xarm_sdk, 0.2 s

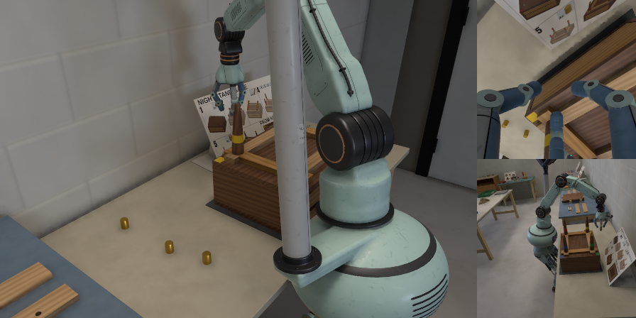R 531 -64 273, 1 1 -100, -78 -63 -1, 43, tips 0 -29 146, 25 14 147, -26 15 146. Base. Camera -530 626 752, 73 -50 -47, -57 -82 -1
arm.set_servo_cartesian([530.8, -64.1, 273.0, -179.5, 0.1, -51.3])
arm.set_gripper_position(257)
arm.move_thumb(0.0, -29.3, 146.3)
arm.move_index(25.2, 14.4, 146.9)
arm.move_middle(-25.9, 15.1, 146.4)
base.move(0.0, 0.0, 0.0)

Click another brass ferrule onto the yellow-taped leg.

arm.set_servo_cartesian([529.0, -13.1, 251.0, -179.5, 0.1, -48.8])
arm.set_gripper_position(258)
arm.move_thumb(0.0, -29.4, 146.2)
arm.move_index(25.0, 14.4, 147.0)
arm.move_middle(-25.8, 15.2, 146.5)
